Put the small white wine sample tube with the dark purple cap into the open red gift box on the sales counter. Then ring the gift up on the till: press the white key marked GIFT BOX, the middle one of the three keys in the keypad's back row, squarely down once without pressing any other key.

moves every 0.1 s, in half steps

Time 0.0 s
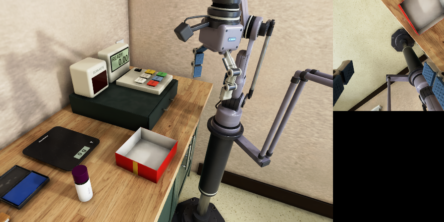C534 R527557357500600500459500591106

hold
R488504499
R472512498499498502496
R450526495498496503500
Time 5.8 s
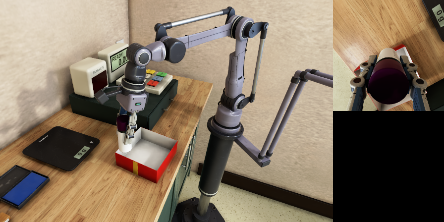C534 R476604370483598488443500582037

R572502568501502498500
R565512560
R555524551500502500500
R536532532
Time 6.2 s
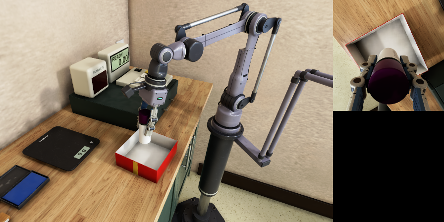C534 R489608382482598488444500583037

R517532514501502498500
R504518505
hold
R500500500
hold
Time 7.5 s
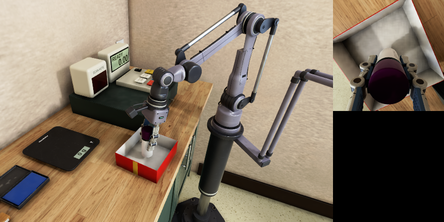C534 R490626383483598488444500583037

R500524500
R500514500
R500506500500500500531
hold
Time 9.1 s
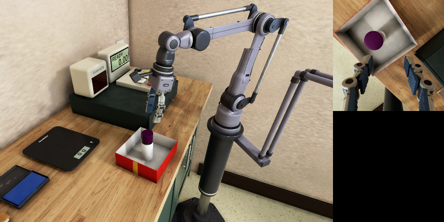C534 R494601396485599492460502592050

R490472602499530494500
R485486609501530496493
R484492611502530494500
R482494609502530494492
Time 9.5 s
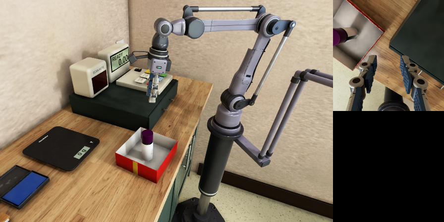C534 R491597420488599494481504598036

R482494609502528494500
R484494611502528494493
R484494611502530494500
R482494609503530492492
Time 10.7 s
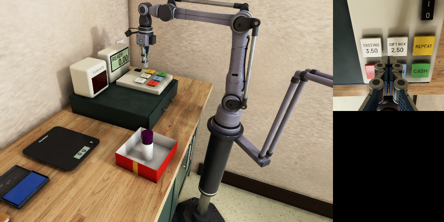C534 R480597488500600499543501590000

R494546537
R497542515
R499526504
hold
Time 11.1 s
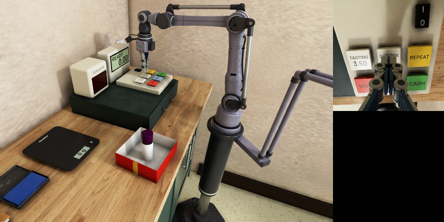C534 R480604492500600500544500590000

hold
hold
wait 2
R503504500
R504508498
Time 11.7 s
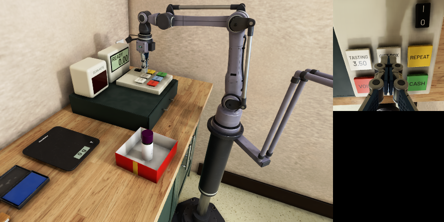C534 R480605491500600500544500590000

R506510499
R506510499
R503512500
R500512500
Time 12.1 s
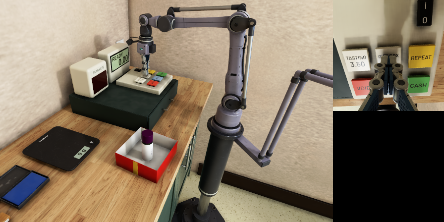C534 R481607491500600500544500590000

R500510500
R500510500
R500512500
R500512500
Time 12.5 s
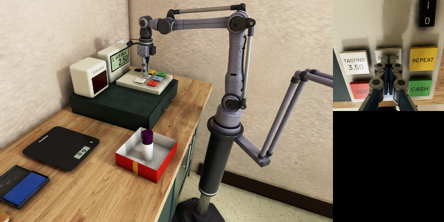C534 R481610491500600500544500590000

R500512500
R500500500
hold
hold
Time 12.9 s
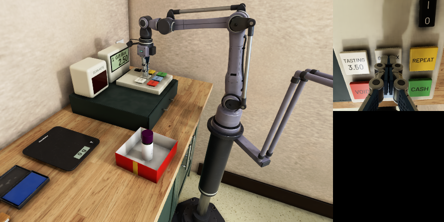C534 R481609491500600500544500590000

hold
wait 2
R500482500
R500460500500502500524
R504438498
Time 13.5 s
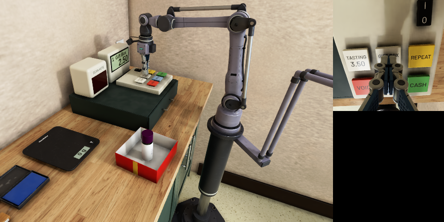C534 R481605491500600500544500590001

R512422494500500500540
R524416487500498500540
R535418481500500500540
R546432476500500500537
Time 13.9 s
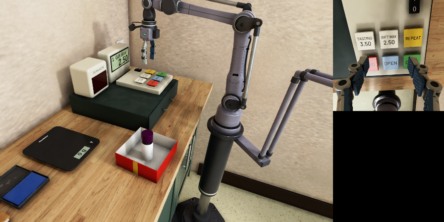C534 R485588489500600500544500590077

R549450475500500500529
R540470481
R525484488
R512492494
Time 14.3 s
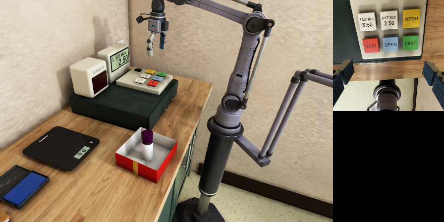C534 R494580485500600500544500590105

hold
hold
R500502500
hold
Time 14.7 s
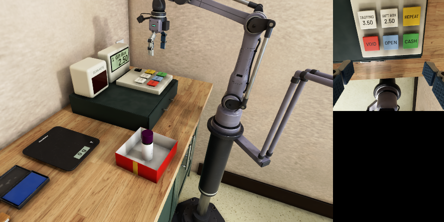C534 R494580485500600500544500590105

hold
hold
hold
hold
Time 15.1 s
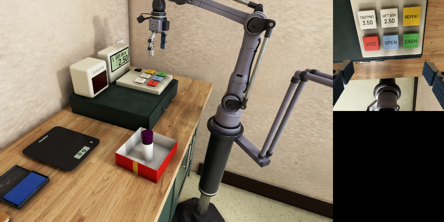C534 R494580485500600500544500590106

hold
hold
hold
hold
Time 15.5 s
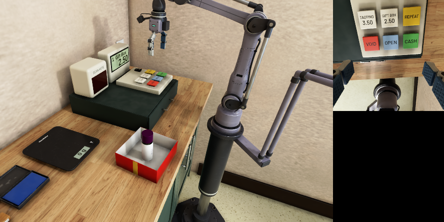C534 R494580485500600500544500590106

done
